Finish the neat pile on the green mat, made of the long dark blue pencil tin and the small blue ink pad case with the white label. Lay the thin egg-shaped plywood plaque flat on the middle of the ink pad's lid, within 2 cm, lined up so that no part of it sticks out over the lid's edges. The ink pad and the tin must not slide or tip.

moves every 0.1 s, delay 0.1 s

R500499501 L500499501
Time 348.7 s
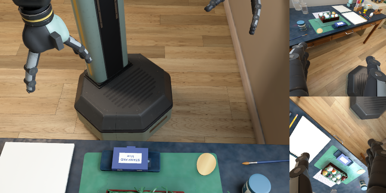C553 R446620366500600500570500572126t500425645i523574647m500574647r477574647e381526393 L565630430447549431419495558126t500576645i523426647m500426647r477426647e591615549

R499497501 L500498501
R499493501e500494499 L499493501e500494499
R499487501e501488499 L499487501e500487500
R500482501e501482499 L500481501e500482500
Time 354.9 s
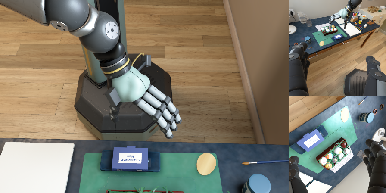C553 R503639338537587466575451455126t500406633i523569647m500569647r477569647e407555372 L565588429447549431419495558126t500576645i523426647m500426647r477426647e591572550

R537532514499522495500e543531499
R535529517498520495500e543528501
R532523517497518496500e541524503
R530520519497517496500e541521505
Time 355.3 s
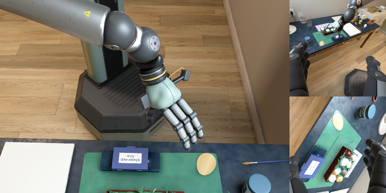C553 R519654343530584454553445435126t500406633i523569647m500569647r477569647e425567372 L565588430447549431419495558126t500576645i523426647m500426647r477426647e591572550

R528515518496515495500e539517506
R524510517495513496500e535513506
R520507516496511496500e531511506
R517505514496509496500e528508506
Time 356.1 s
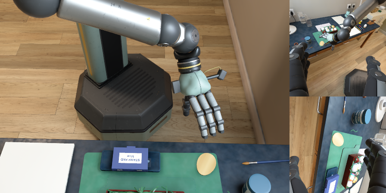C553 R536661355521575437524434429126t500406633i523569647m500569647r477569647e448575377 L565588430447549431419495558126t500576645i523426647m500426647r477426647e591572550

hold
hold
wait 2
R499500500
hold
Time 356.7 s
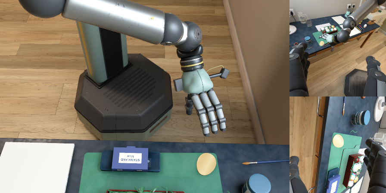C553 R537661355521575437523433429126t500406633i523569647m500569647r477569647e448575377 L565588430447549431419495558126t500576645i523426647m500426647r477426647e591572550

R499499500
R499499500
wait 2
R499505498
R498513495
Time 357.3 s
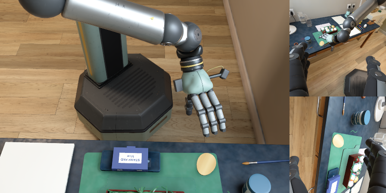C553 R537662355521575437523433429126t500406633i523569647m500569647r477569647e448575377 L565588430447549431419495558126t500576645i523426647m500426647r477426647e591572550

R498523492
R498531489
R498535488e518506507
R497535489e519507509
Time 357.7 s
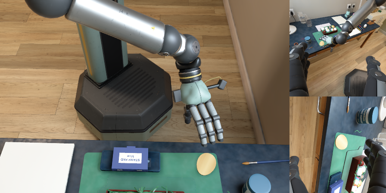C553 R536673350521575437523433429126t500406633i523569647m500569647r477569647e453577379 L565588430447549431419495558126t500576645i523426647m500426647r477426647e591572550

R498532490
R497529492
R498524495
R498519498
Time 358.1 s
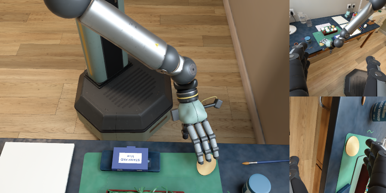C553 R536687346521575437524433429126t500406633i523569647m500569647r477569647e459581384 L565588430447549431419495558126t500576645i523426647m500426647r477426647e591572550

R499512499
R499508500499500500500
hold
hold
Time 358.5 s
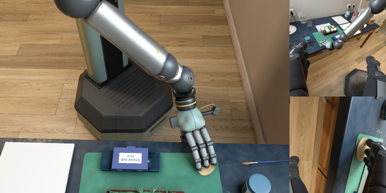C553 R536692346521574436523433430126t500406633i523570646m500570646r477570646e462583387 L565588430447549431419495558126t500576645i523426647m500426647r477426647e591572550

Ri500498501m500498501r500498501
Ri500497501m500497501r500497501
Ri500496502m500496502r500495502
R499502503501500500500i500495502m500495502r500494502
R499504507501501500500i500494502m500494502r500493502
R500504513501504500500
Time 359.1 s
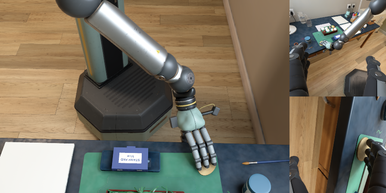C553 R536692347521573435522432430126t500406633i523570647m500570647r477570646e462584388 L565588430447549431419495558126t500576645i523426647m500426647r477426647e591572550

R502503517501507501500i500499500m500498500r500498500
R505503518502510501500i500498500m500497500
R506503518502513500500i500496500m500496500r500496501
R506502518501514500500i500493501m500493501r500493502
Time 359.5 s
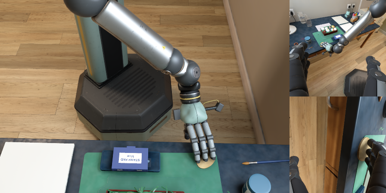C553 R539693354510573433509432427126t500406633i523571645m500572645r477572645e466587394 L565588430447549431419495558126t500576645i523426647m500426647r477426647e591572550

R506502518501514501500i500491502m500490503r500490504
R505503517502512501500i500489503m500488504r500487504
R503503516502509500500
R500503512502505500500
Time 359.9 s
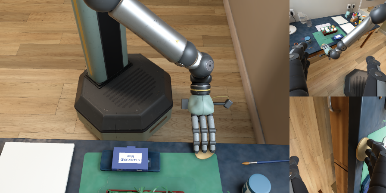C553 R541693359499573432498432427126t500406633i523569646m500569646r477570646e474590402 L565588430447549431419495558126t500576645i523426647m500426647r477426647e591572550

R499503509e506500504
R498501505
R498499502i500502501m500501500r500500499
R498494501m500503499r500502499
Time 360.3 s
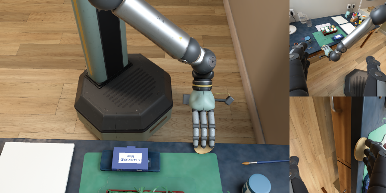C553 R541692361498573432497432427126t500406633i523567647m500567647r477567647e474590402 L565588430447549431419495558126t500576645i523426647m500426647r477426647e591572550

R498488500i500504500m500505499r500504499
R499480499m500503499
R499477500i500500499m500501500r500501500
R499485500500500500500i500499499m500498500r500498500
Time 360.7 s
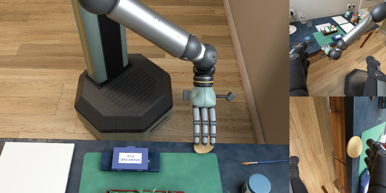C553 R541684361498574433497433426126t500406633i523570647m500571646r477571646e469589397 L565588430447549431419495558126t500576645i523426647m500426647r477426647e591572550

R499494500i500499500
hold
hold
R499499500498498500500t500516510i500498500m500498500r500497500
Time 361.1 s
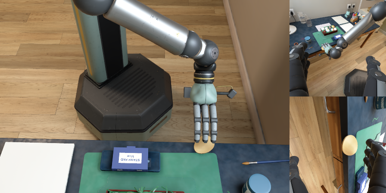C553 R541684362498574433498433426126t500406633i523570647m500569646r477569646e468589397 L566588430447549431419495558126t500576645i523426647m500426647r477426647e591572550

R499498500496496499500t500526512i500494500m500494500r500494500
R498497498493494498500t500528511i500491500m500491500r500491500
R498497497491493498500t500523506i500490500m500490500r500490500
R499498497491492498500t500515502i500490500m500489500r500489500
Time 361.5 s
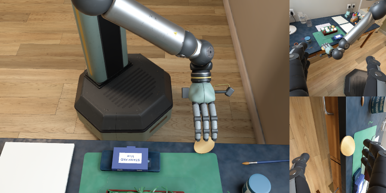C553 R540683361505568426502426432111t500431644i523561647m500560646r477560646e468587394 L565588430447549431419495558126t500576645i523426647m500426647r477426647e591572550

R499499497491492498500t500510501i500489500m500489500r500489500
R499500496491492499500t500507500i500489500m500488500r500488500
R499499496491492499500t500506500i500489500m500488500r500488500
R499499497491492498500t500508500i500489500m500488500r500488500
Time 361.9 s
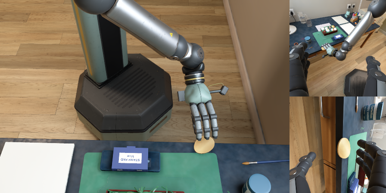C553 R541683359516557419509418444088t500441645i523548647m500547646r477546646e470584392 L565588430447549431419495558126t500576645i523426647m500426647r477426647e591572550

R498500497491492498500t500510500i500488500m500488500r500488500
R498500497491491498500t500511500i500488500m500488500r500488500
R499499496491492498500t500511500i500488500m500488500r500488500
R499500496492493498500t500511500i500488500m500488500r500488500
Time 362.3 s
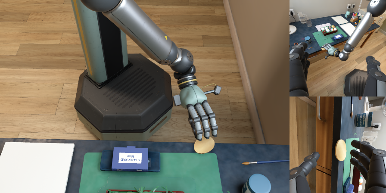C553 R541683357528545415512411457064t500452645i523535647m500533647r477533646e474583393 L565588430447549431419495558126t500576645i523426647m500426647r477426647e591572550

R499500497493494499500t500511500i500488500m500488500r500488500
R499500498495495499500t500510500i500489500m500494500r500494500
R499499498497497499500t500511500i500494500m500495500r500496500
Rt500511500i500495500m500496500r500497500
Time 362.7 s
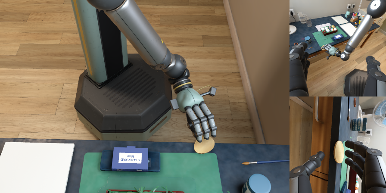C553 R541683356535538414514407465043t500463645i523522647m500523647r477523646e476584395 L565588430447549431419495558126t500576645i523426647m500426647r477426647e591572550

Rt500512499m500497500
Rt500512499
Rt500503499i500498499m500498500r500498500
Rt500501500i500500499m500499500r500499500
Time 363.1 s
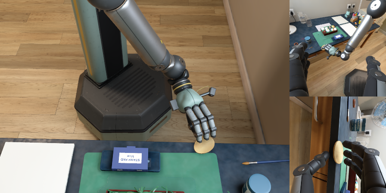C553 R541683356535537414514407465028t500474645i523519646m500519646r477520646e476584395 L565588430447549431419495558126t500576645i523426647m500426647r477426647e591572550

Rt500502500i500499500m500498500r500498500
R498499498t500504500i500496500m500495500r500496500
R498499496
R499498497t500504500i500495500m500495500r500496500
Rt500504500i500496500m500495500r500496500
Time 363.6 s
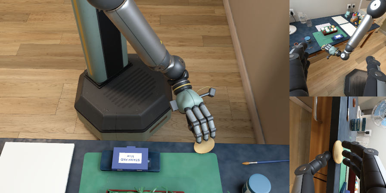C553 R541683355535537414514407465021t500477645i523516646m500516647r477517646e475583395 L565588430447549431419495558126t500576645i523426647m500426647r477426647e591572550

R499499500t500504500i500496500m500495500r500496500
Rt500504500i500495500m500495500r500496500
Rt500504500i500495500m500495500r500496500
Rt500504500i500495500m500495500r500496500
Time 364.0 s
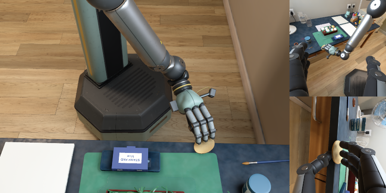C553 R541682355535537414514407465012t500481645i523511646m500510647r477512646e475583395 L565588430447549431419495558126t500576645i523426647m500426647r477426647e591572550

Rt500504500i500495500m500495500r500496500
Rt500504500i500495500m500496500r500496500
Rt500504500r500495500
Rt500499500i500499500m500499500r500498500
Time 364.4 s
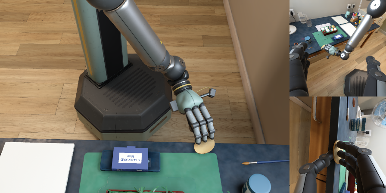C553 R541683355535537414514407465004t500484645i523506647m500506647r477508646e475583395 L565588430447549431419495558126t500576645i523426647m500426647r477426647e591572550

Rt500503498i500499499m500497498
Rt500507497i500497498m500495497r500499498
Rt500510496i500496498m500494497r500497498
Rm500495498
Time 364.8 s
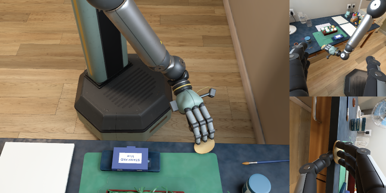C553 R541682355535537414514407465002t500485644i523505646m500505646r477507646e475583395 L565588430447549431419495558126t500576645i523426647m500426647r477426647e591572550

R499498500t500508497
R499494500e503494495
R498488500m500494498
R496479498500501500500r500496499
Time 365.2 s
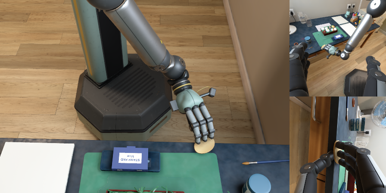C553 R541681355535537414514407465000t500487644i523504646m500505646r477507646e476581392 L565588430447549431419495558126t500576645i523426647m500426647r477426647e591572550

R493470494500504500500
R488467490501509500500
R481469488502513500500i500496498m500494497
R475476487502515500500
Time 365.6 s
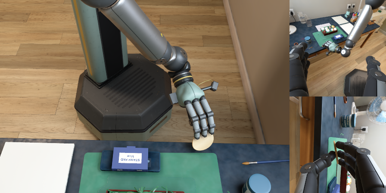C553 R537669352527539412511408463000t500488643i523504646m500505647r477506646e470573381 L565588430447549431419495558126t500576645i523426647m500426647r477426647e591572550

R470483487502516500500
R466490490502516500500
R463494492502516500500
R463498495502516500500
